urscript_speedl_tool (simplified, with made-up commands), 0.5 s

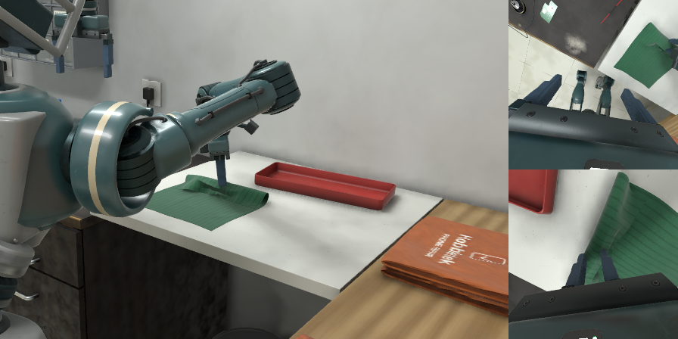R -58 465 1384, 11 98 15, 11 14 -98, 27. L -375 212 1348, 0 100 0, 96 0 -28, 110. Base. Camera 509, 1 30 95, 100 -5 0

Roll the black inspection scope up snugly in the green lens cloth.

right: speedl(in_tool([-0.064, 0.075, -0.022, 0.04, 0.04, 0.00]), a=5)
right: rq_move(187)
left: speedl(in_tool([0.000, 0.000, 0.000, 0.00, 0.00, 0.00]), a=5)
left: rq_move(0)
set_base([0.000, 0.000, 0.000])
